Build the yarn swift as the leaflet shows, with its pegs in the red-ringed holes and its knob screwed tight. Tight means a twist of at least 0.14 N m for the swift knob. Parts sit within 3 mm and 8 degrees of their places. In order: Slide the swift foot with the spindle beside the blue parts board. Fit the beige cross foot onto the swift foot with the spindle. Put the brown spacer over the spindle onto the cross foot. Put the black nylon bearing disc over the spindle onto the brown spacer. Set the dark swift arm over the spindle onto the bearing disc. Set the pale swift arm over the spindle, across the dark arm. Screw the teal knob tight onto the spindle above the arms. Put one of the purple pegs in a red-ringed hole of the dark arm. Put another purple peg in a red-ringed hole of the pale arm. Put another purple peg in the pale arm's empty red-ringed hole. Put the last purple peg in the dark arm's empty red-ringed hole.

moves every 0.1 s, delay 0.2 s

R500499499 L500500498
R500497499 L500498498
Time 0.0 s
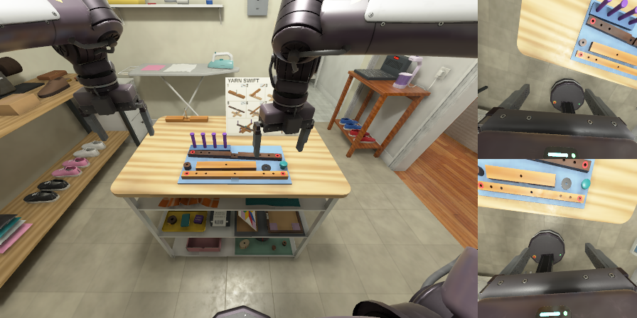C543 R524576341500600500598500520110e582504292 L422571352500600500598500520110e419505275 E488542

R500492498e498493502 L500492498e503494503
R500484498e498484502 L500484498e502486503
R500478498e497479502 L500478498e503481504
R500474498e496477501 L500474498e506480504
R500474499e496478501 L500474498e506480504
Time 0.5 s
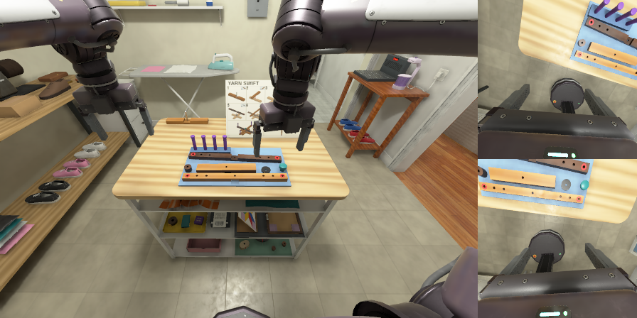C543 R524576340500600500598500520110e582505292 L422570352500600500598500520110e419506275 E488542

R500478499e497479502 L500478499e503482504
R500480499e497480502 L500480499e502482504
R500479499e497480502 L500480498e503481503
R500479499e497480502 L500480498e503482503
R500479498e497480502 L500479498e503482504
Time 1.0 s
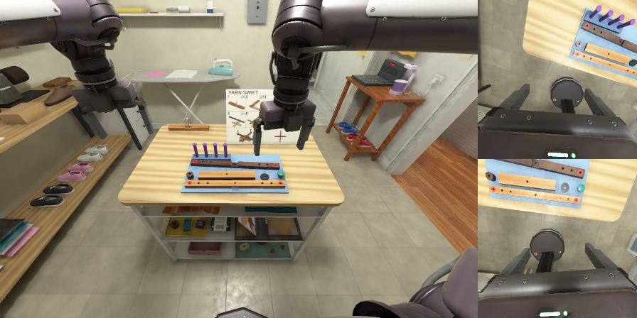C543 R524575341500600500598500520110e582504292 L422569352500600500598500520110e420506275 E488542

R500481498e498481503 L500480498e501482504
R500485498e499482504 L500485498e498483503
R499492499e498490504 L500493498e498491503
hold
R500500499
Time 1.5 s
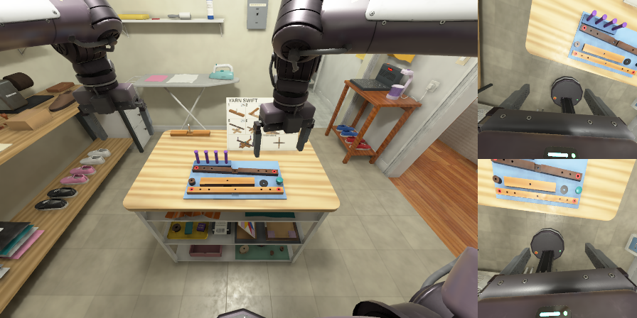C543 R524576340500600500598500520110e582504292 L422570352500600500598500520110e419505275 E488542

hold
hold
hold
B501502497
L500500498 B504506489
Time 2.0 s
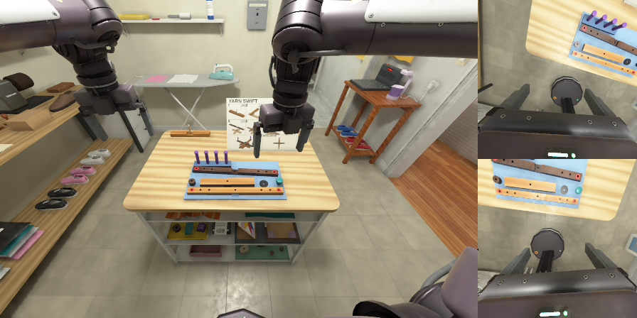C543 R524576340500600500598500520110e582504292 L422571352500600500598500520110e419505275 E488542

B508511478
B512515467
B515520458
B519524450
B522528443
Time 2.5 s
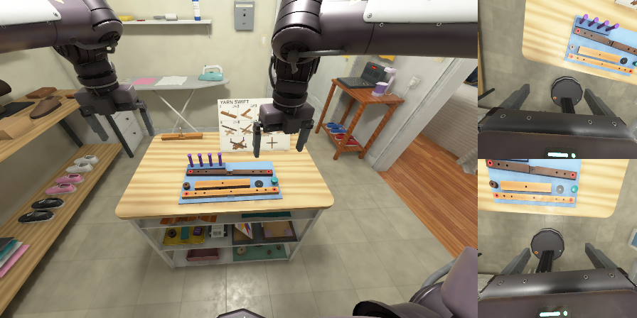C542 R524576341500600500598500520110e582504294 L422571352500600500598500520110e419505274 E488542

B524531436
B526533430
B528534426
B529536423
B530537422
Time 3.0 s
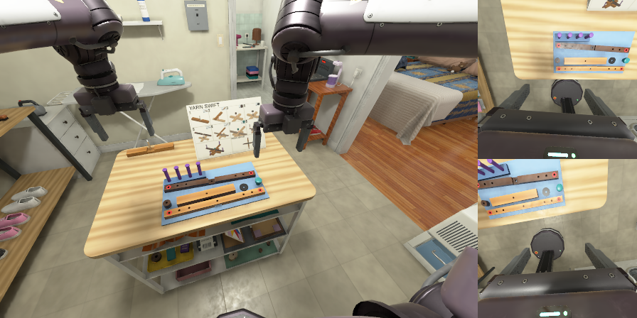C542 R524576341500600500598500520110e583504294 L422571352500600500598500520110e420505273 E488542

B530537422
B529535424
B528534426
B526533430
B524531435
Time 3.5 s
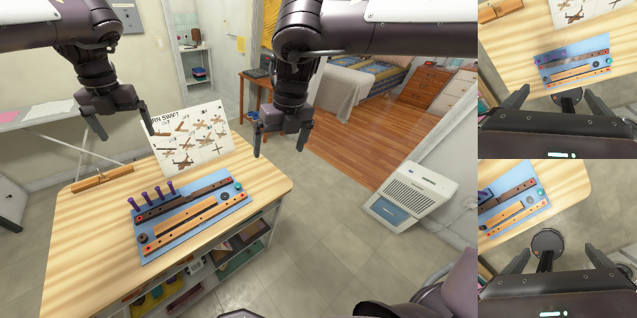C543 R524576341500600500598500520110e583504294 L422571352500600500598500520110e420505272 E488542

B521527442
B519524450
B515520459
B512516467
B508511477
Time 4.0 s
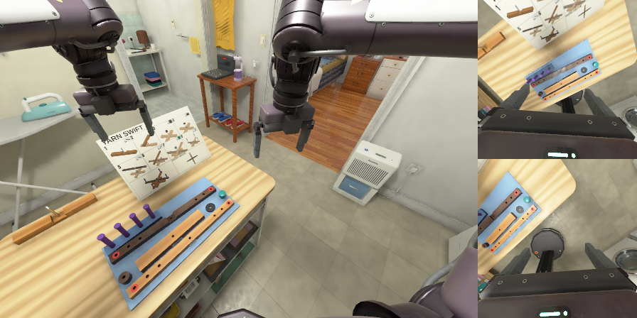C543 R524576340500600500598500520110e583504293 L422571351500600500598500520110e420505273 E488542

B504506488
hold
hold
hold
hold
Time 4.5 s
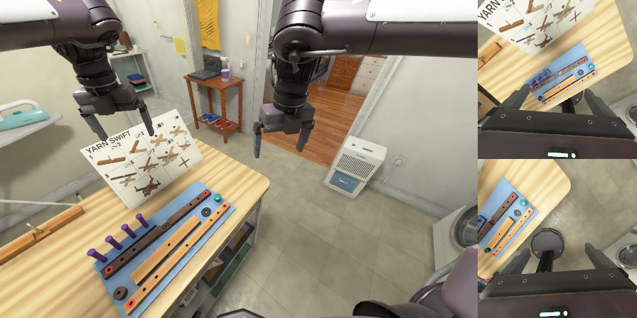C543 R524576340500600500598500520110e583504292 L422571351500600500598500520110e419505275 E488542

hold
hold
hold
hold
hold
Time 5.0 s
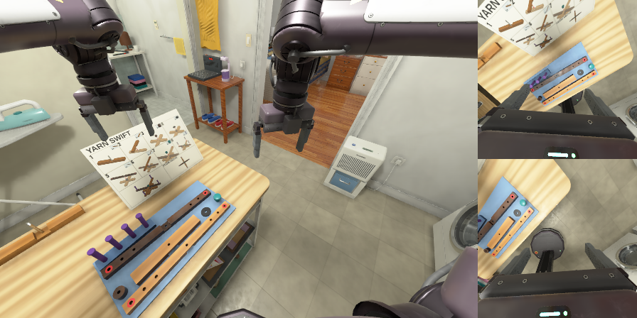C543 R524576340500600500598500520110e582504292 L422571352500600500598500520110e419505275 E488542

E507501
E529506
E562513
E593519
E612523
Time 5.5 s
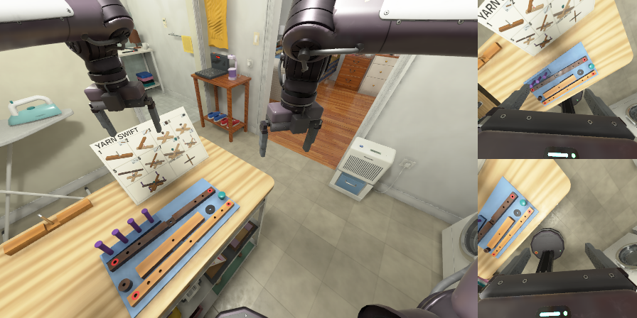C543 R531576339500600500599500514110e586504287 L430571357500600500599500513110e422505281 E492543

E614523
E597520
E564513
hold
hold
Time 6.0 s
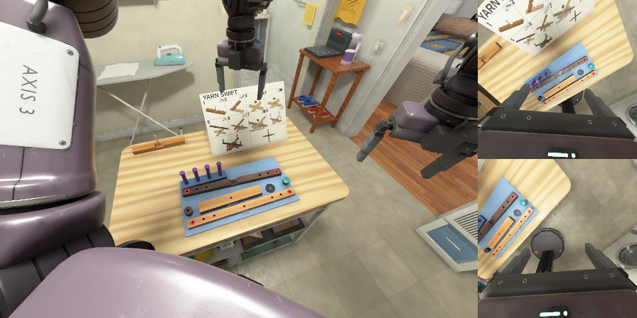C550 R582574306500600500591500459110e601502233 L505569375500600500591500459110e458503315 E524550

hold
hold
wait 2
L490506503500500500460
L481512508501500500460e486501504
L471518514503499499460e474502507
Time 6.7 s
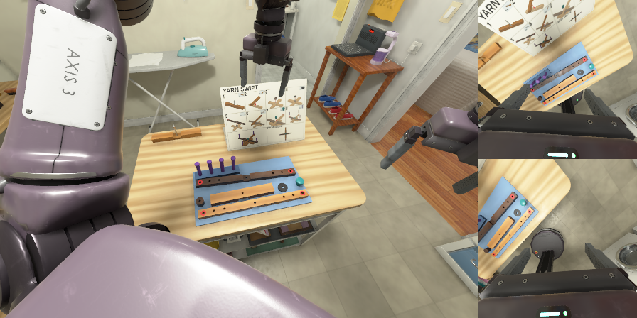C551 R587574300500600500588500453110e600502226 L515569374500600500588500452110e464503317 E528551

L464522518504498497500e464507510
L460525520505498496460e458514513
L459525521507498497460
L460526521508498497460
L461526521507498496463e459525509
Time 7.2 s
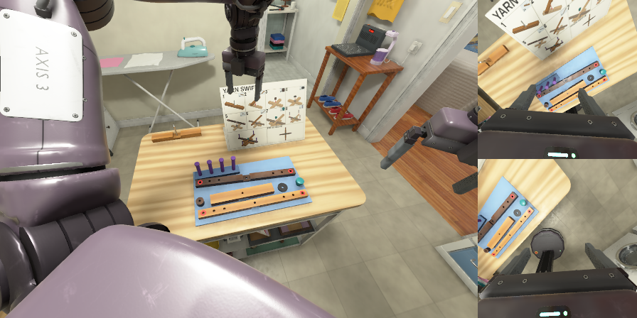C551 R587574300500600500588500453110e600502225 L500579383503600505589500454077e446506322 E528551

L461525521507498496500e460530508
L460525521508498497500e462533506
L460525521508497497500e464535504
L460525521507497497500e468534501
L460525521507498497500e471532497
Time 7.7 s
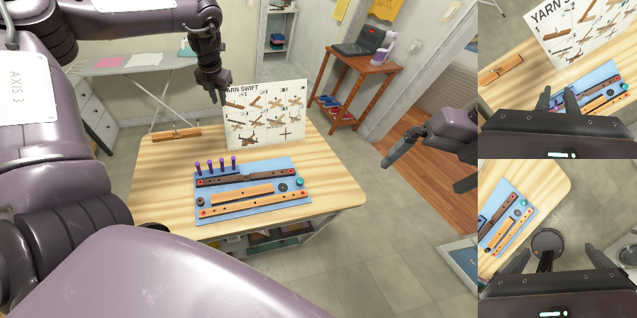C551 R587574300500600500588500453110e600502225 L478594395509598520591500458026e422519325 E528551

L461525521508498497500e473534495
L461525521508498497500e476534494
L461525521508497497500
L461525521508497497500
L461524520508498497500
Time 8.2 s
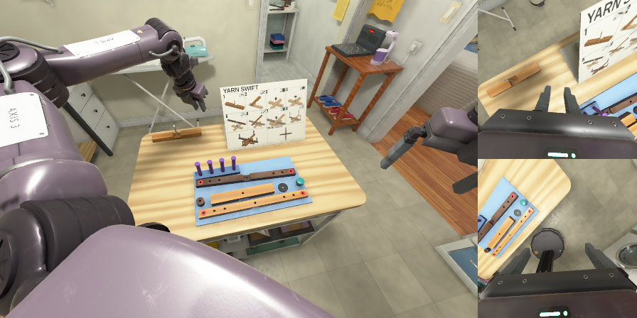C551 R587574300500600500588500453110e601502225 L456609408514593533592500462026e405539323 E528551

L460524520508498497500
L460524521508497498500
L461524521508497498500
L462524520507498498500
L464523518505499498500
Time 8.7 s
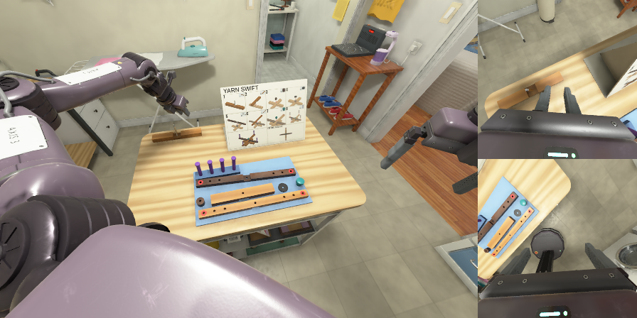C551 R587574300500600500588500453110e601502225 L434623420517587547594500467026e398548318 E528551

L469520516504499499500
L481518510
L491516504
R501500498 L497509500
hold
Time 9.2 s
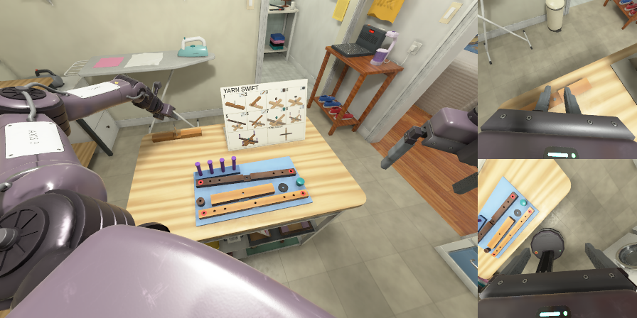C551 R587574300500600500588500453110e601502225 L417635430517582554595500469026e400553320 E528551

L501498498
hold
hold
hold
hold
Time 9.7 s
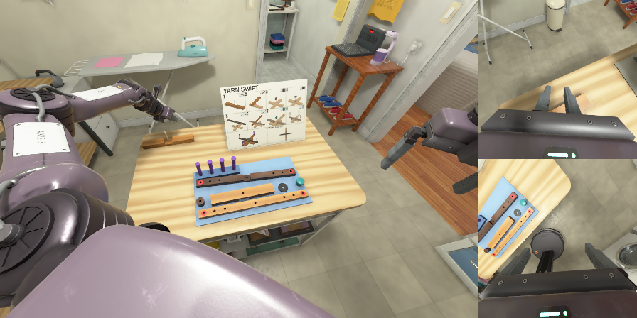C551 R587574300500600500588500453110e601502225 L415639431518582555595500469026e401554321 E528551

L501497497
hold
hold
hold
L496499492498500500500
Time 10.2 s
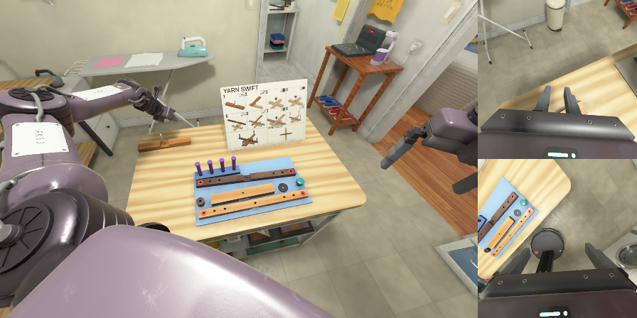C551 R587574300500600500588500453110e601502225 L415639431517582554595500469026e400554321 E528551

L492500485495500501500
L489500481491500503500
L488500479488500504500
L487499477486500504500e510500509
L486500475486500505500
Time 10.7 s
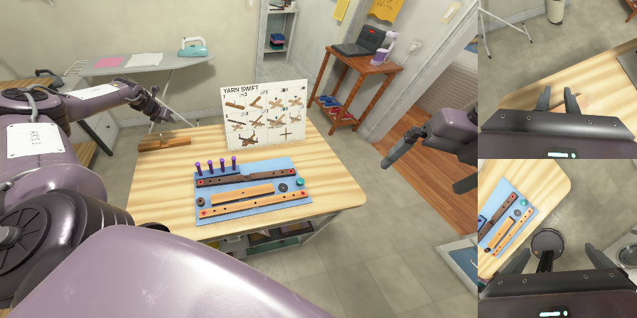C551 R587574300500600500588500453110e601502225 L412639426516586548595500469026e400553320 E528551

L487500476487499505500
L489499479488499504500
L490499482491500503500
L492499485494500502500
L496498491
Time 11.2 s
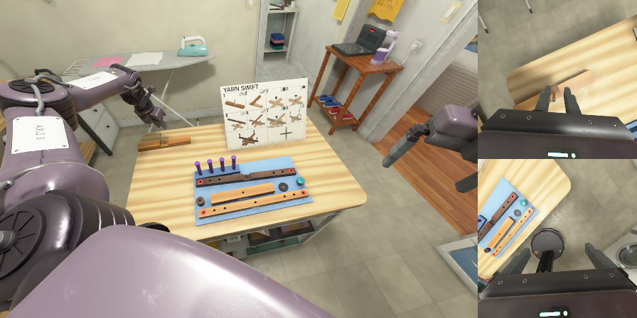C551 R587573300500600500588500453110e601501225 L405639415509596527595500470026e404551323 E528551

L499498496
hold
hold
L501508499
L501517499
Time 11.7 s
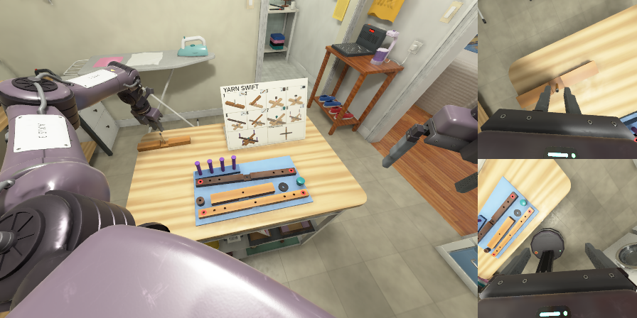C551 R587573300500600500588500453110e601501225 L402639410506598520595500470026e404550324 E528551

L501526498
L501529498
L500525498
L500517498
L501508498
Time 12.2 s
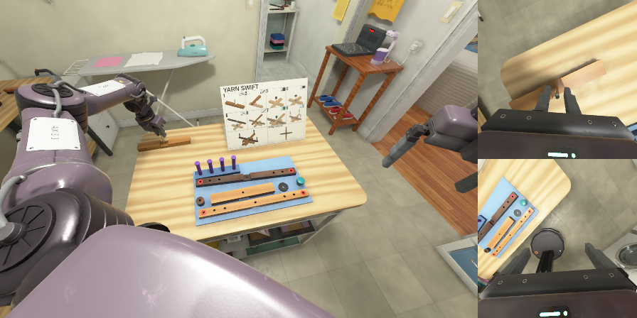C551 R587573300500600500588500453110e601501225 L403650411506598520595500470026e406555325 E528551

hold
hold
L500498498500500500474
hold
hold
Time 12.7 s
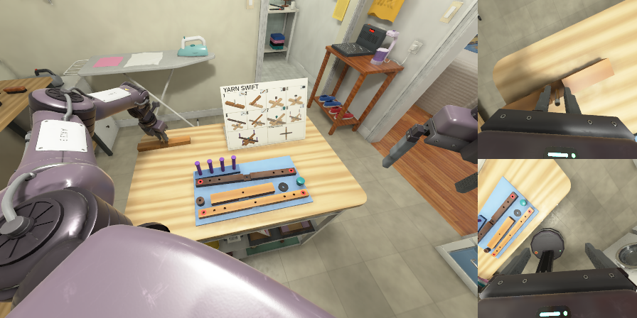C551 R587573300500600500588500453110e601501225 L403655411506598520595500470026e407557326 E528551

hold
hold
hold
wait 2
L505491494
L510485487
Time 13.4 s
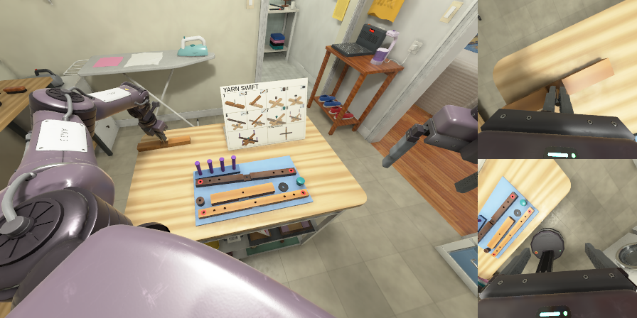C551 R587573300500600500588500453110e600501225 L402655411506598520595500470008e407557326 E528551

L519487477
L527494467
L532497462500501499500
L534499460
L535500459500502500500
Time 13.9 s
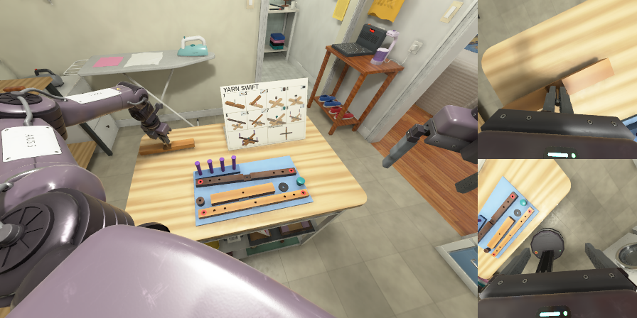C551 R587573300500600500588500453110e601501225 L412651400506598520595500470008e398554318 E528551

L535499460
L531500464
L526501470
L517506480
L509509490
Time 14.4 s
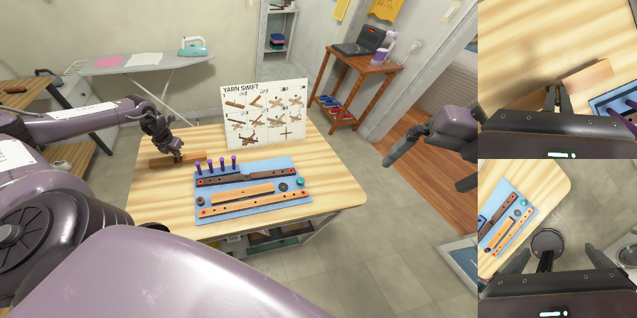C551 R587573300500600500588500453110e600501226 L429651379506598520595500468008e388556307 E528551

L503506495
L501501498
hold
hold
L500499498500501500522
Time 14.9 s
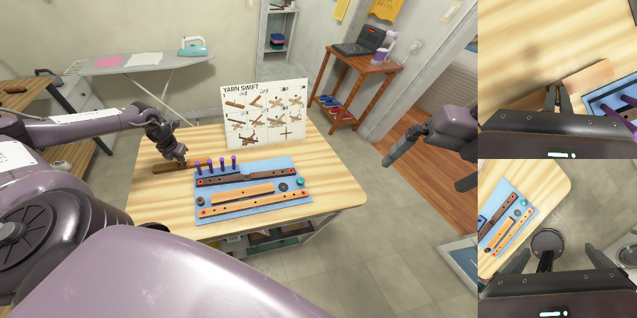C551 R587573300500600500588500453110e600501226 L433655375507598520595500468008e388556306 E528551

hold
hold
hold
L500499499
hold
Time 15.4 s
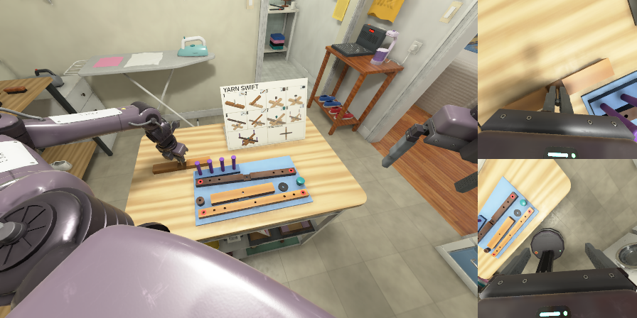C551 R587573300500600500588500453110e600501226 L433655376507598520594500467008e388556307 E528551

hold
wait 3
L500488499
L500477499
L502466499
L504461499500502500500
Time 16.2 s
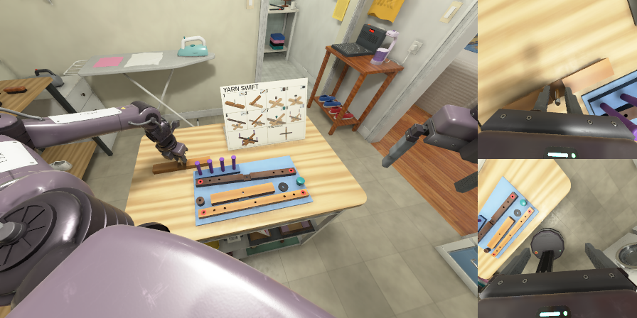C551 R587573300500600500588500453110e600501226 L433653376507598520594500467030e388556306 E528551

L506469501500509500500
L508480501500514500500
L511486502500516500500
L512489504500517500500
L513491504500517500500
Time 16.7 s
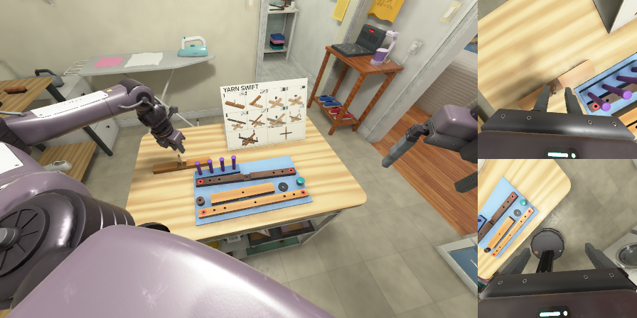C551 R587573300500600500588500453110e600501226 L435638376509598519591500459030e386556304 E528551

L514491504500517500500
L514493503500517500500
L514494503500515500500
L514495503500513500500
L512496503500510500500
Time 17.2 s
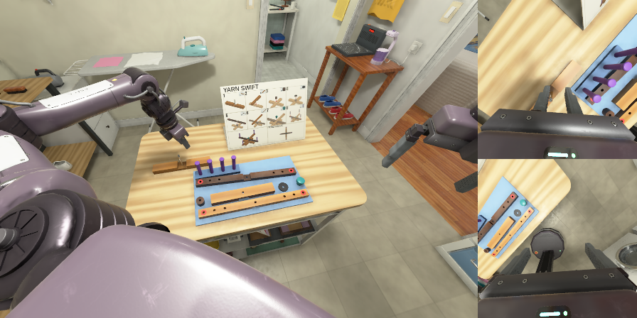C551 R587573300500600500588500453110e600501226 L442632379515598515571500429030e390554309 E528551

L507497502
L503498500501501500500
hold
L500499498500500500500
L500499498
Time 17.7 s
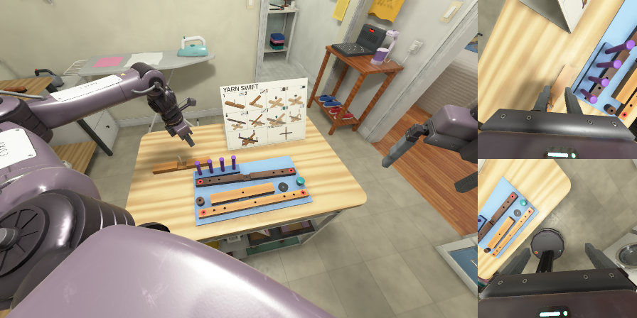C551 R587573300500600500588500453110e600501225 L447631381517598513560500420030e392553313 E528551

B500499501
B501490505
B503475512
B505461520
B506455523
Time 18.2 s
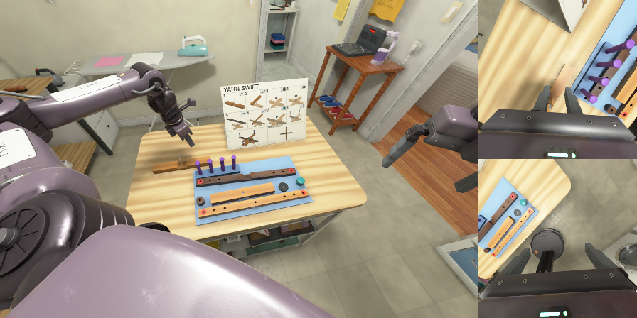C551 R587573300501600500588499453110e602501225 L448631381517598512560499420030e394553312 E528551

B506457521
B504467516
B502484509
hold
hold
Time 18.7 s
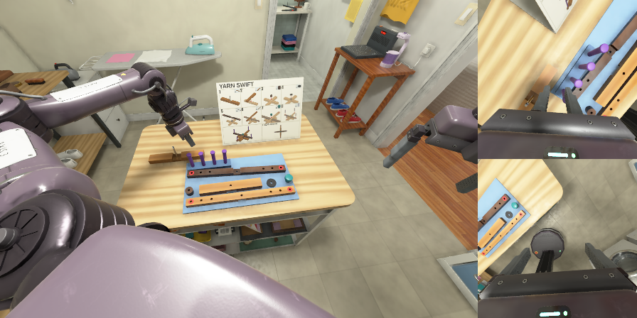C550 R587574300499600500588501453110e598501227 L446630381516598513560501420030e390553314 E528551

hold
hold
hold
hold
hold
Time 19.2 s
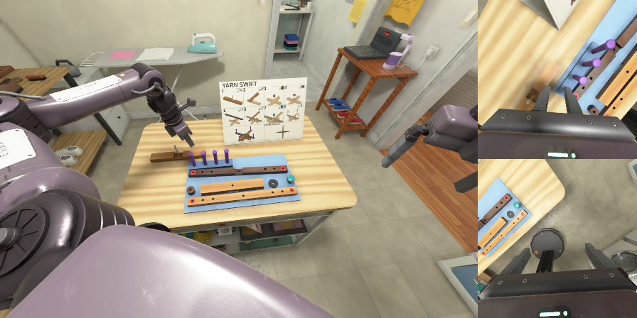C551 R587573300501600500588499453110e602501225 L447632380518598512560499420030e394553312 E528551

hold
hold
L509500492500501500517
L523499484500503501500
L534499477499507503500
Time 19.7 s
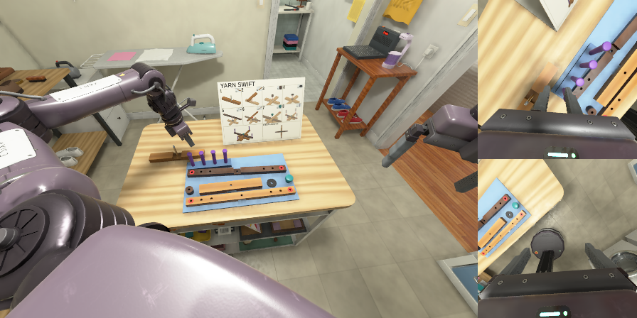C551 R587573300500600500588500453110e600501226 L447631381517598512560500420030e393553313 E528551

L540501472498511504500
L543504469497513505500
L544508468497514505500
L544513469498514505500e532495526
L542517470498514505500
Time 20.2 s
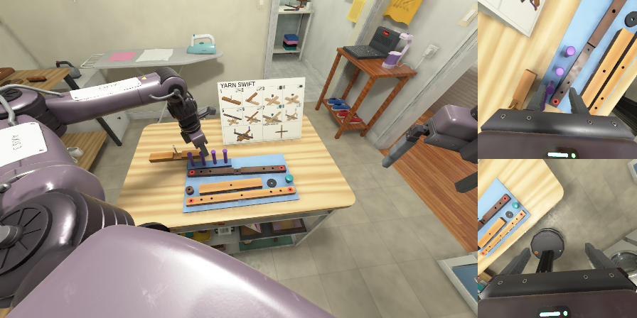C551 R587573300500600500588500453110e600501226 L465632369513599507547500412047e398552319 E528551

L541520471498514505500
L540524471498513505500
L537524474499511505500
L532523477500509504500
L521521484500506502500
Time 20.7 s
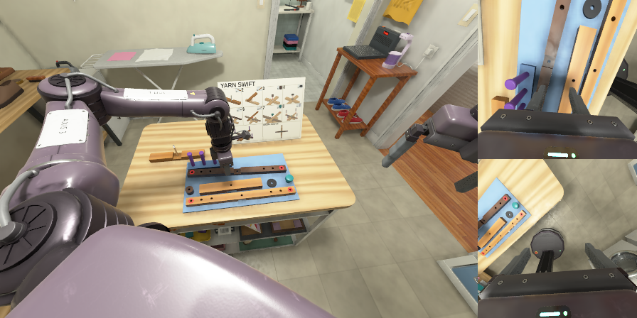C551 R587573300500600500588500453110e600501226 L488643353504600501522500402047e418552333 E528551

L511518491e517507505
L504510497e507501502
hold
hold
hold
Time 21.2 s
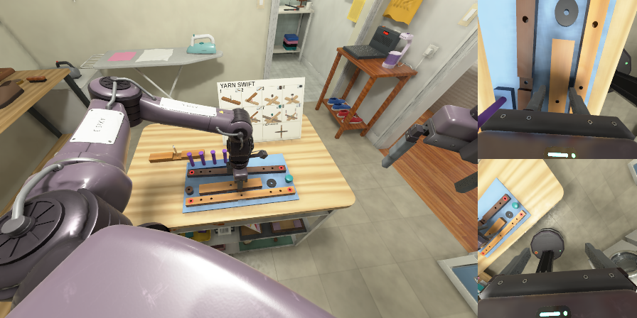C551 R587573300500600500588500453110e600501225 L498653346500600500513500401047e430556337 E528551

hold
hold
hold
L499500499
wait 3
L501500499500500500497
L502502497
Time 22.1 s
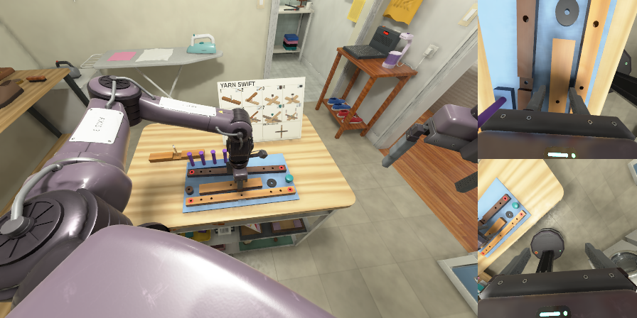C551 R587573300500600500588500453110e600501226 L498653346500600500513500401047e430556337 E528551

L502504496
L501504497
L500504499
L499505500
L499505499
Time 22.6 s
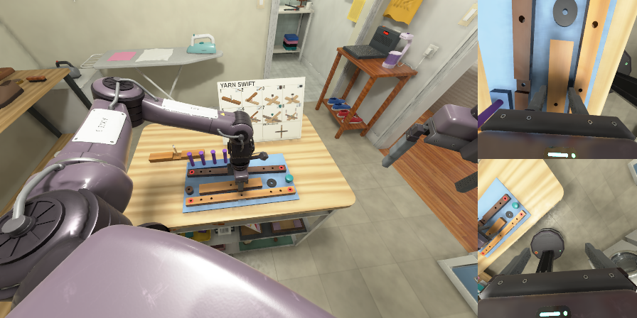C551 R587573300500600500588500453110e600501226 L499655345500600500513500401044e431557338 E528551

L500504499
L500504499
L499505499
L499505499
L500505499
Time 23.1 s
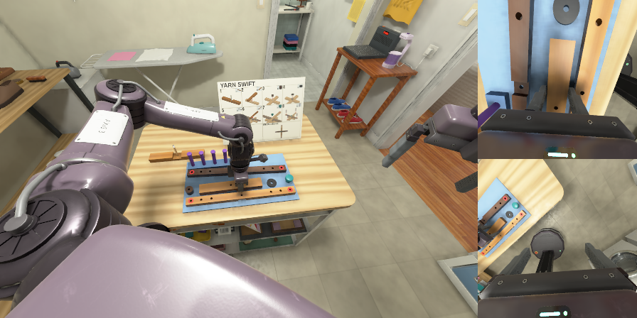C551 R587573300500600500588500453110e600501226 L499658345500600500513500401044e432558338 E528551

L500504499
L500502499
hold
hold
L500499499500500500460
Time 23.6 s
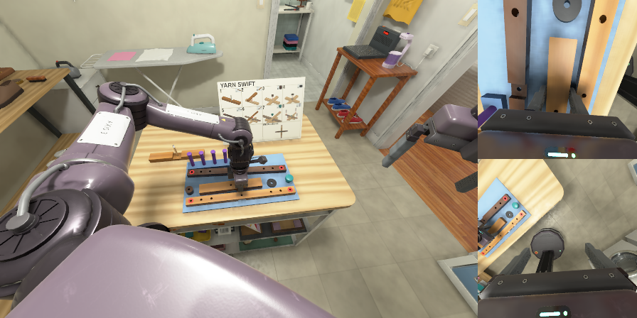C551 R587573300500600500588500453110e600501226 L499661345500600500513500401044e432559338 E528551

L500499499500500500460
L500499499500500500460
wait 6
L499499499500500499490
L499499499500500499490
L500500499500500500490
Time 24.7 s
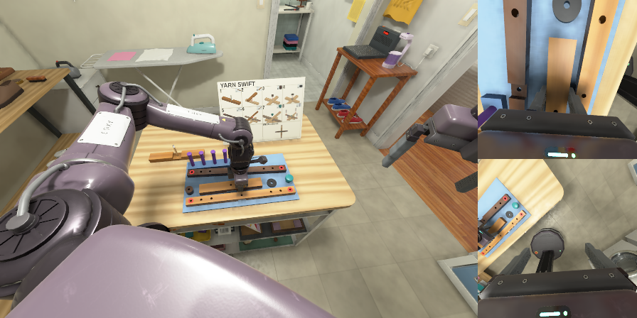C551 R587573300500600500588500453110e600501226 L499660345500600500513500401039e432559338 E528551

L500500499
hold
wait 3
L498488500
L495476502
L486468509
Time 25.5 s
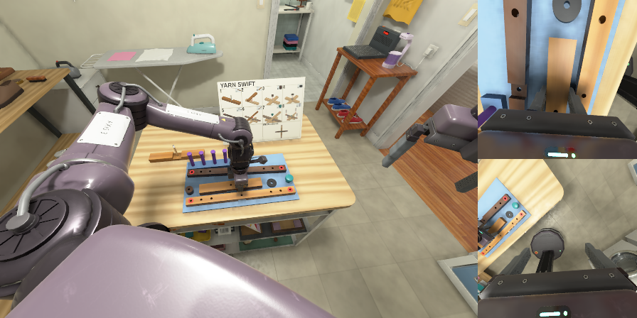C551 R587573300500600500588500453110e600501226 L499660345500600500513500401039e432559338 E528551

L475465515
L467467521e473482490
L462470524e474478488
L461472525500499500500e478475487
L463473524500496501500e479482487
